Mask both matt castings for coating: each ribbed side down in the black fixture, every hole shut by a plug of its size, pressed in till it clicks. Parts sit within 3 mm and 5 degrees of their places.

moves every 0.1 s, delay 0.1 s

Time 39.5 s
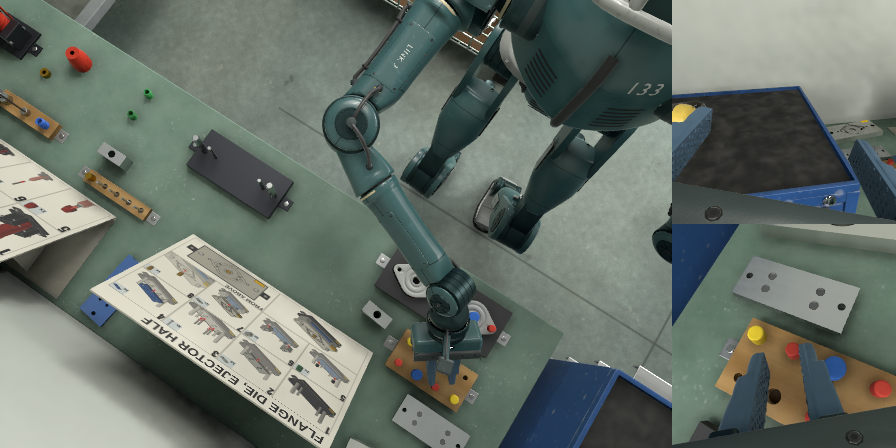C580 R547763224504575434400500494025e505707323 L647696230435506424428525564110e663762289

R498500497
hold
hold
R501507496
R501512493
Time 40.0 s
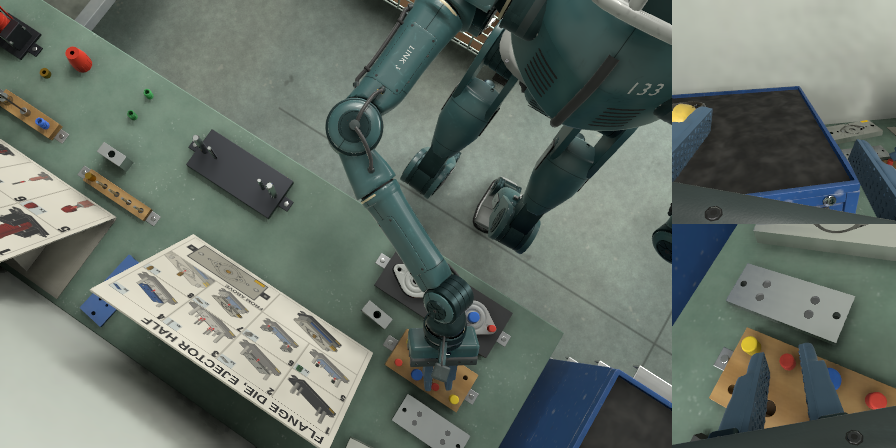C580 R546763222503575434400500495025e506707322 L647696230435506424428525564110e663762289

R501514494
R499513496
R500509498
R500506500
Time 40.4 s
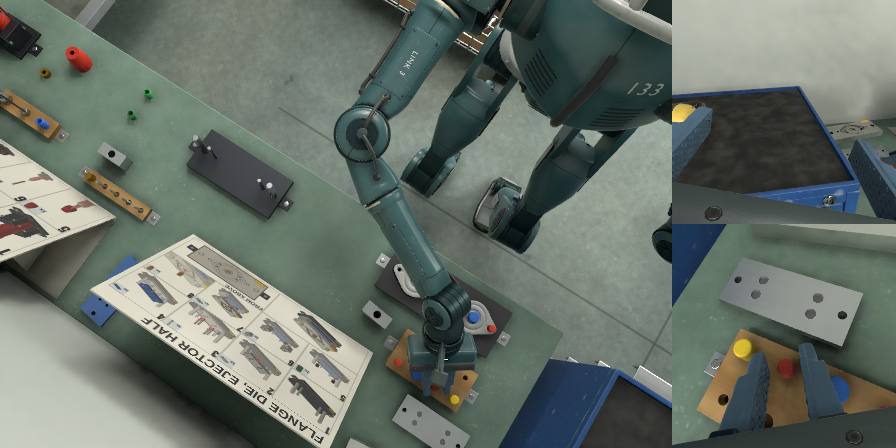C580 R546769220503575434400500495025e509710321 L647696230435506424428525564110e663762289

R500503500
hold
hold
R500500500500500500475
hold
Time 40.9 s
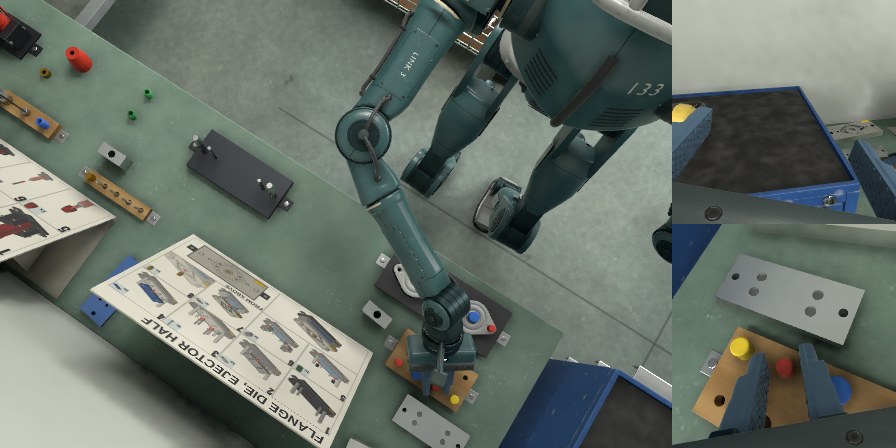C580 R546770220503575434400500495025e510711321 L647696230435506424428525564110e663762289

hold
hold
hold
hold
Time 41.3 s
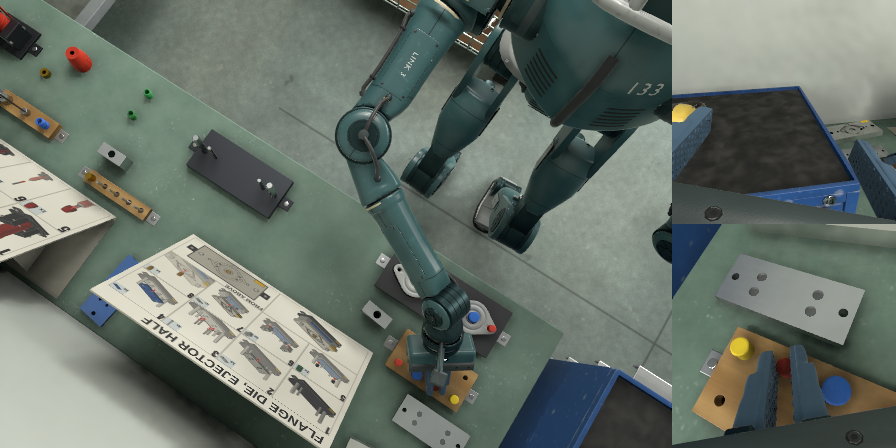C580 R546770220503575434400500495012e510711321 L647696230435506424428525564110e663762289

R500489500
R501480502
R503478512500499500500
R507482524
